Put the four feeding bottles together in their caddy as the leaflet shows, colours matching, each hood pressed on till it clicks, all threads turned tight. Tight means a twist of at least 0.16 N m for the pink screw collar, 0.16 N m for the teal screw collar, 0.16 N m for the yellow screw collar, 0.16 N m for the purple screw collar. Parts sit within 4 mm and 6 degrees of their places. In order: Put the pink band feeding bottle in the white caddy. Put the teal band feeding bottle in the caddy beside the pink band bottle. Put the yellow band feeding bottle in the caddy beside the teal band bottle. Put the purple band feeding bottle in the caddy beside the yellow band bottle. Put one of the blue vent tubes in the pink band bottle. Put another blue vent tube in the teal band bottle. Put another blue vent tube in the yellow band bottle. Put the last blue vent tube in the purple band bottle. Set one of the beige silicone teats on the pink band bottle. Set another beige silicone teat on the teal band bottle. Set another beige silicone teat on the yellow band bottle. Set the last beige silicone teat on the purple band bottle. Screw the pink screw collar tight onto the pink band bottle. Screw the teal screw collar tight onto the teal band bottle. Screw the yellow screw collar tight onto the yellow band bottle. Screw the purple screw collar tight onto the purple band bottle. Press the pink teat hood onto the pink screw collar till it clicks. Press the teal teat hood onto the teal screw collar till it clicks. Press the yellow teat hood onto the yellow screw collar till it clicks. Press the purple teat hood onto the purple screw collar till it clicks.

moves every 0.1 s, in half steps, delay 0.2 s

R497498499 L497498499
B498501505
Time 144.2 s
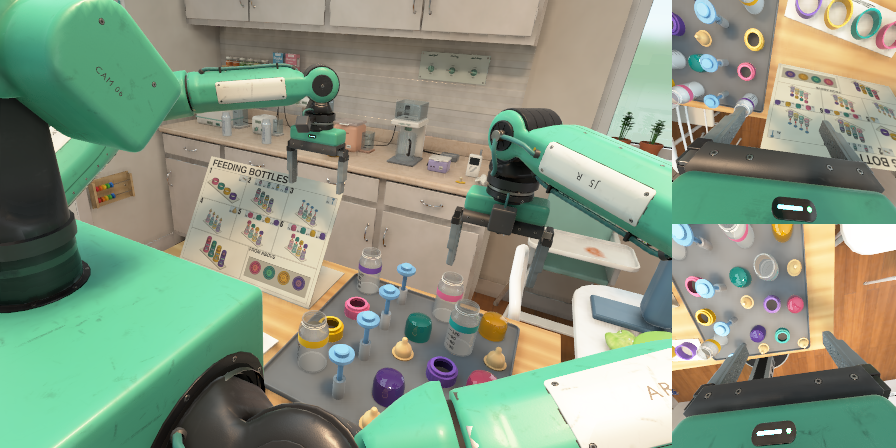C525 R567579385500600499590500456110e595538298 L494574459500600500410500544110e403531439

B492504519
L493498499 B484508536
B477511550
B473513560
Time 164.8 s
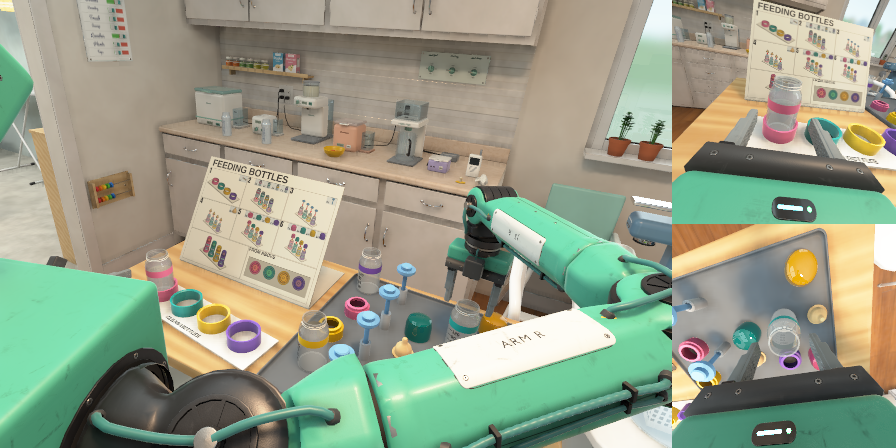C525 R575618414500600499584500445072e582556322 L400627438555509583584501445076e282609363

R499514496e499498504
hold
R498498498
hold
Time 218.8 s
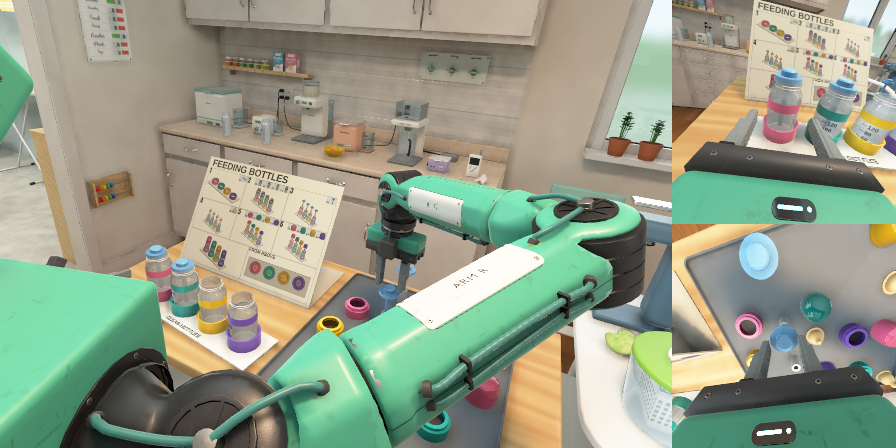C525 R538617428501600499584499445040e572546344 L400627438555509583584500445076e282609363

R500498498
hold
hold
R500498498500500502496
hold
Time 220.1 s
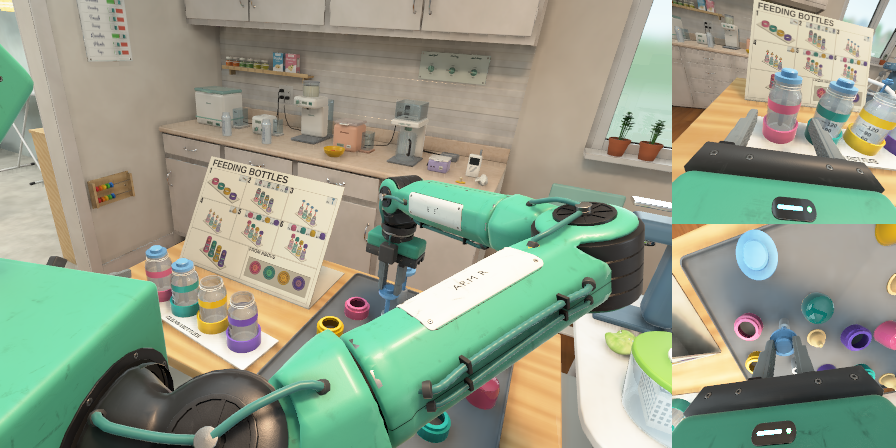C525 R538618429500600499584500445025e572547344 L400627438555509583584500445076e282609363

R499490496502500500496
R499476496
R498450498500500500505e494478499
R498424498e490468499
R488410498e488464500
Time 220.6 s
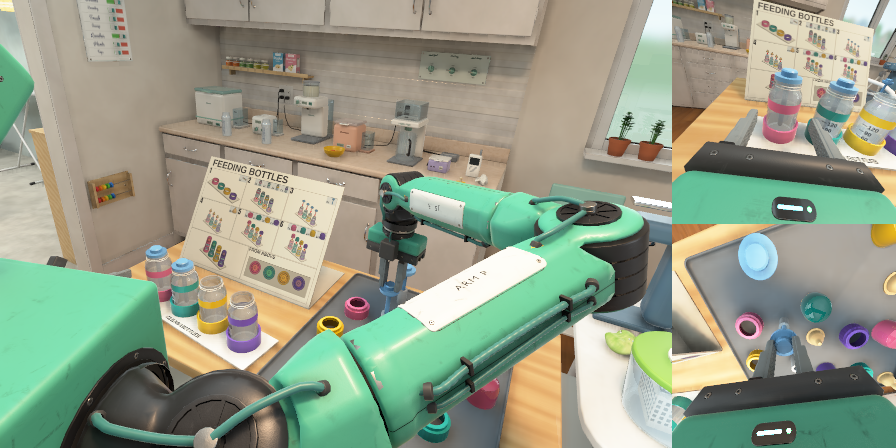C525 R538616428500600500584500445024e572546343 L400627438555509583584500445076e282609363

R467414496
R441432496500500498500
R414458493
R398474492
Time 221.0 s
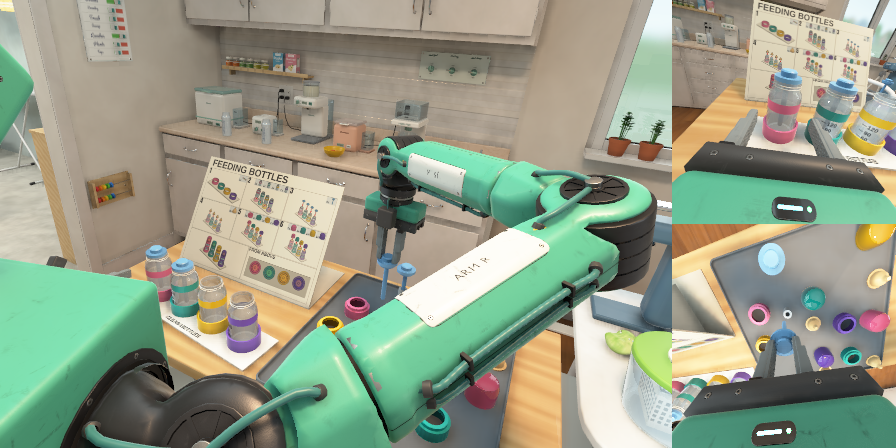C525 R533597428500600500584500445024e570539342 L400626438555509583584501445076e282609363

R394482490e463472537
R396482490e459470538
R396482490e457472540
R396482490e453476543
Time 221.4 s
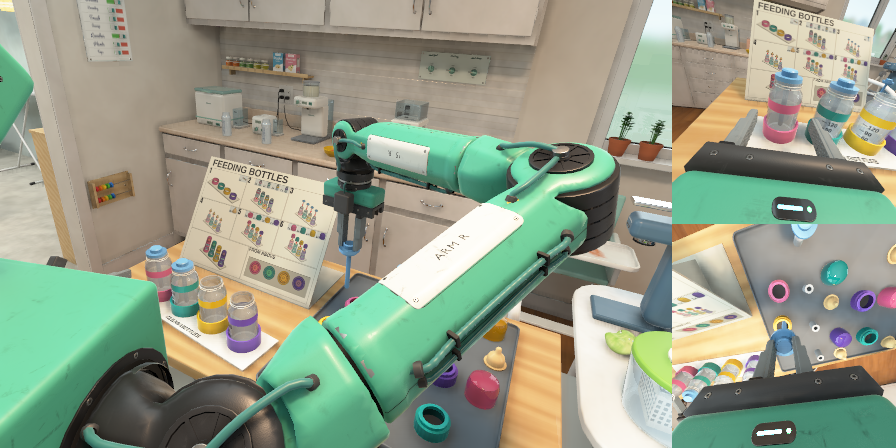C525 R512592427501600500584499445024e563533349 L400627438555509583584500445076e282609363

R396484490e449476543
R396482490e443476542
R396482490e439476543
R396482490e437478543
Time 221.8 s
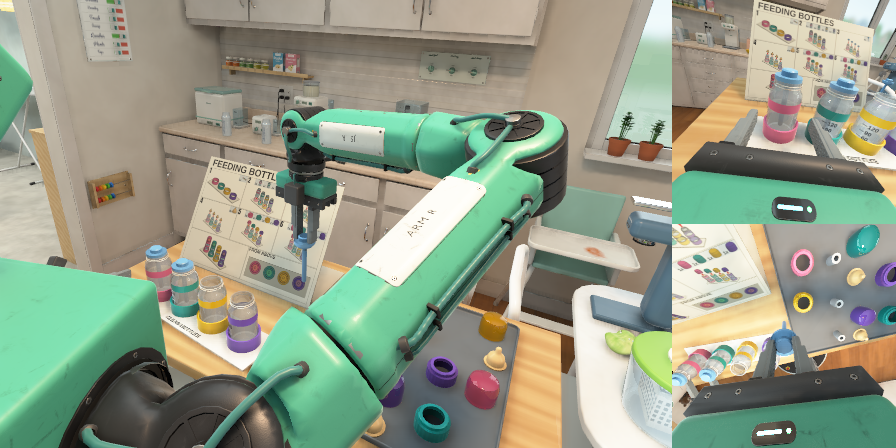C525 R489589426501600500584499445024e553527357 L400627438555509583584500445076e282609363

R396482490e433478541
R396484490e429480540
R398484490e426482536
R408490490e432488533
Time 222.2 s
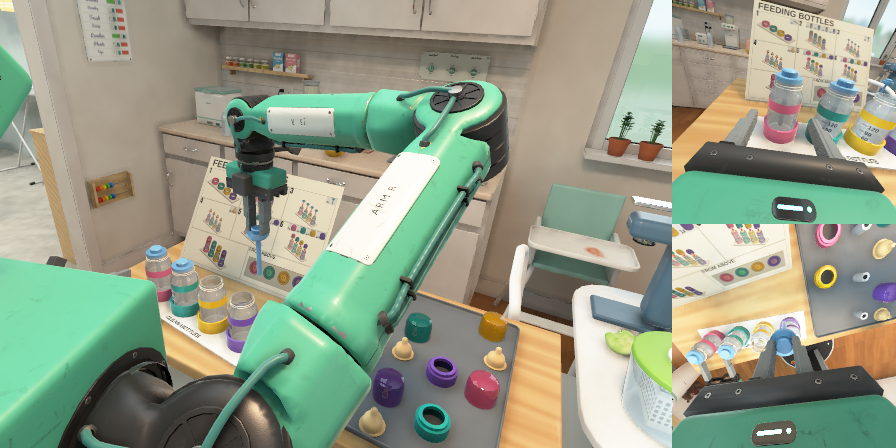C525 R466585424501600500584499445024e540521366 L400627438555509583584500445076e282609363

R422502492e442496530
R447512495e457502524
R473518496
R491516495
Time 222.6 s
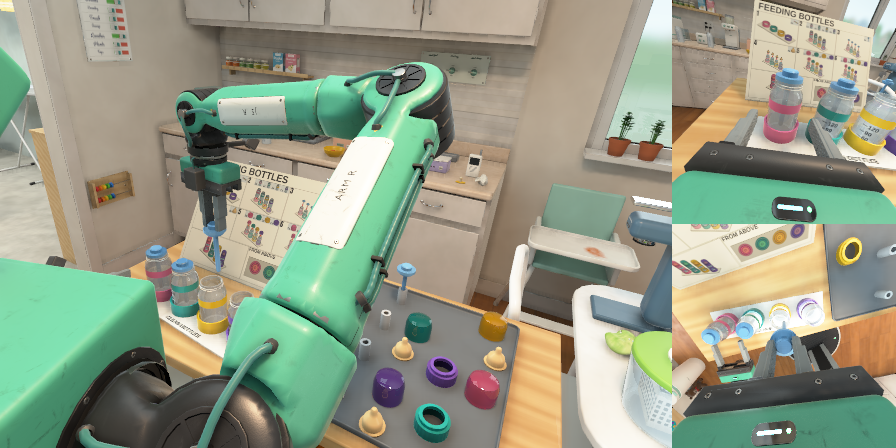C525 R447584423501600500584499445024e525518373 L399627438555509583584500445076e282609363

R499508496
hold
hold
hold
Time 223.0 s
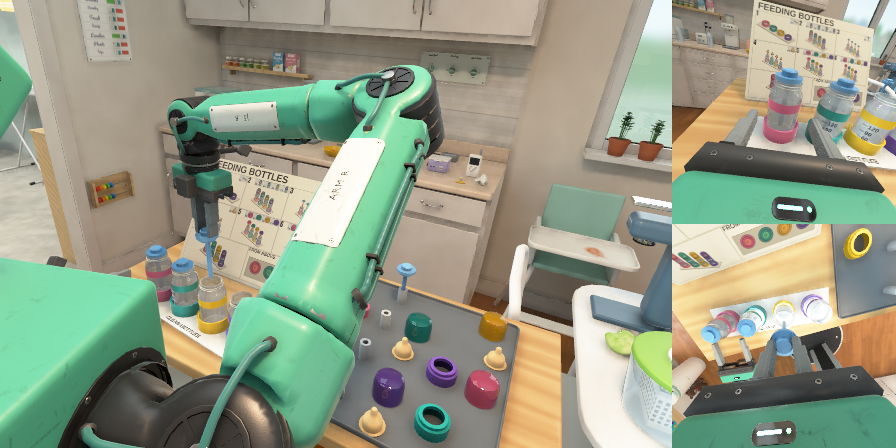C525 R444587423501600500584499445024e522519375 L400627438555509583584500445076e282609363

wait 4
R503498495
hold
R504498497
hold
hold
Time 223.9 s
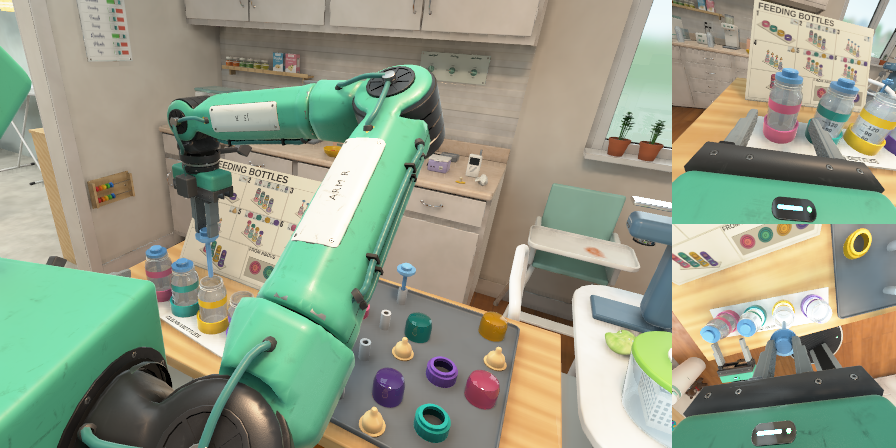C525 R444587423501600500584499445024e522519375 L400627438555509583584500445076e282609363

R502512498
R501528496
R501548496
R502562498
R502572498e496530519
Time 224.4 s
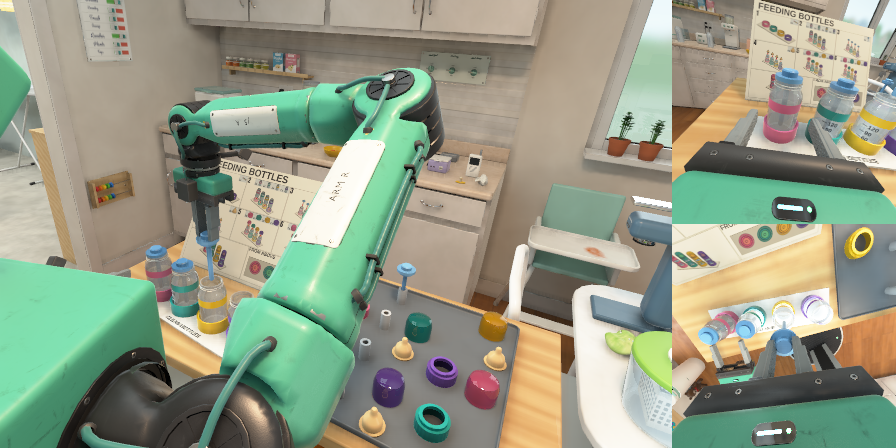C525 R445590423501600500584499445024e523520376 L400627438555509583584500445076e282609363

R502572498e496530519
R502558498500500502500e496526517
R501542496
R501528496
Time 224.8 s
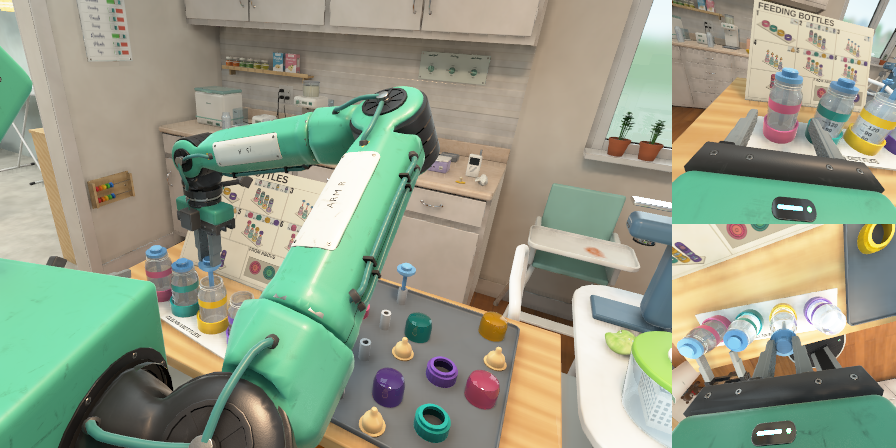C525 R445605423501600500584499445024e522526379 L400627438555509583584500445076e282609363

R502518498
R502510498
R502504498
hold
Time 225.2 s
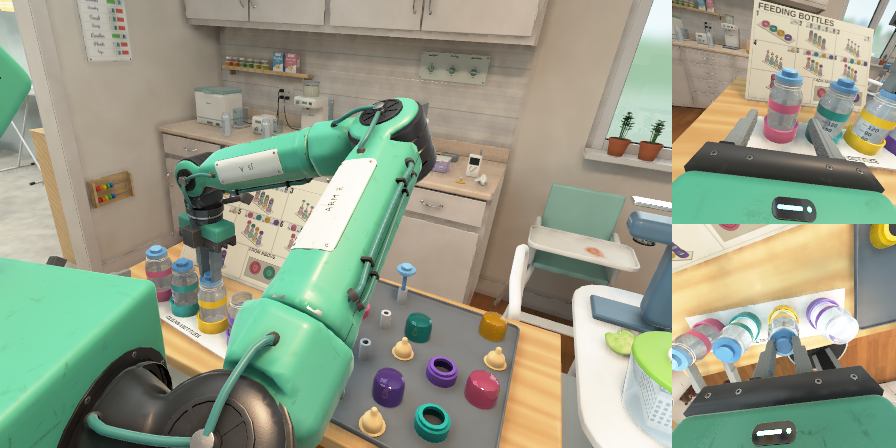C525 R445612423501600500584499445024e522529381 L400627438555509583584500445076e282609363

hold
R502500498500500500516
hold
hold
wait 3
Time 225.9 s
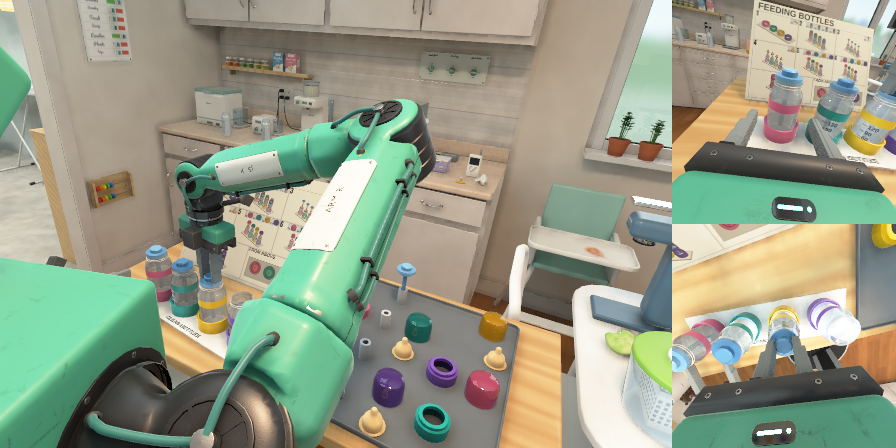C525 R445613423500600500584500445024e522529381 L400627438555509583584500445076e282609363

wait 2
R502492498
R504476497
R512454500
R529436504
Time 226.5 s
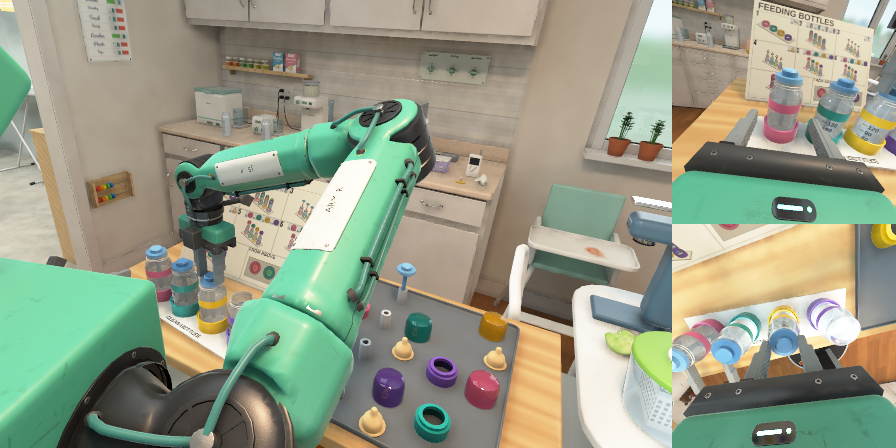C525 R445613423501600500584499445040e522529381 L400627438555509583584500445076e282609363

R554444513
R584472521e551500473
R602498526e559510472
R607504528
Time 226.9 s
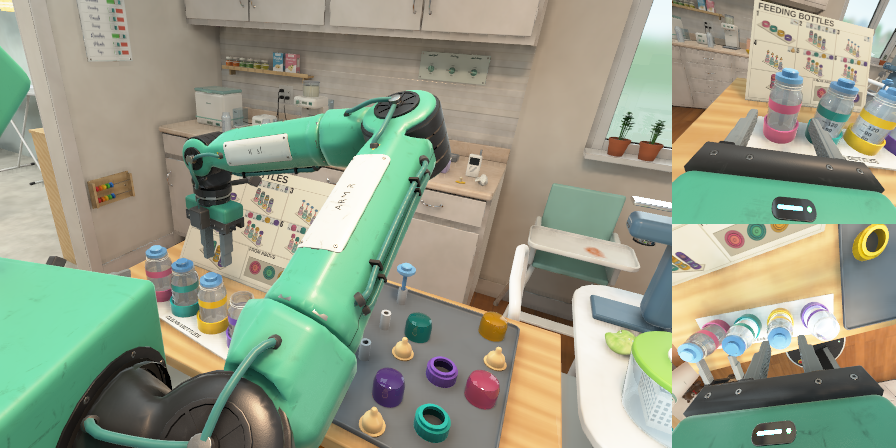C525 R450602425500600500584500445040e528526377 L399627438555509583584500445076e282609363

R607506528
R607508528
R606508526e547520473
R604506526e541518474
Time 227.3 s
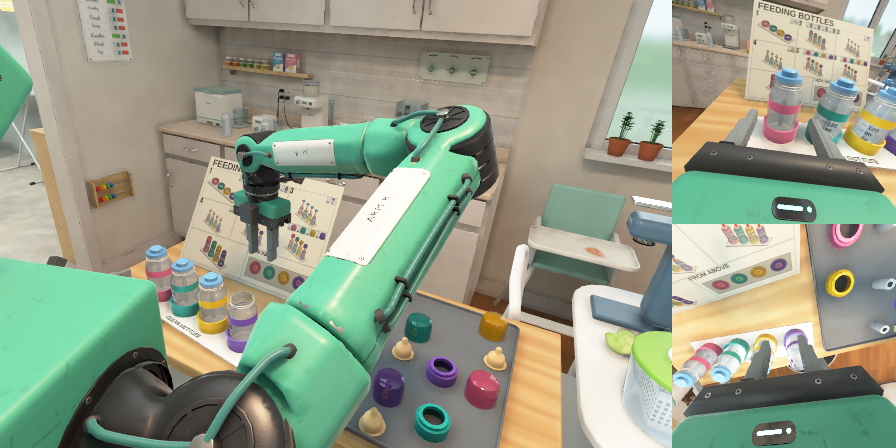C525 R470602430500600500584500445040e541529370 L400627438555509583584500445076e282609363

R605506528e537520477
R607508528
R607508528
R605506528
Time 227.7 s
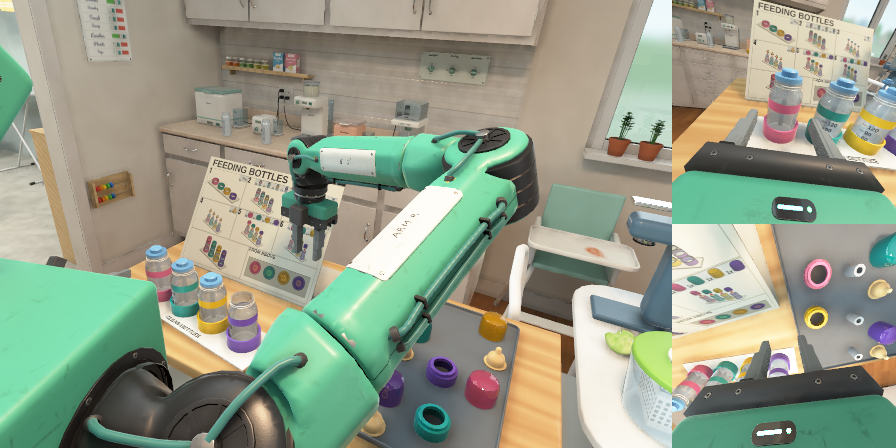C525 R496604437500600500584500445040e551534364 L400627438555509583584500445076e282609363

R604506526e521520489
R604506526e515516492
R603506528
R605508528
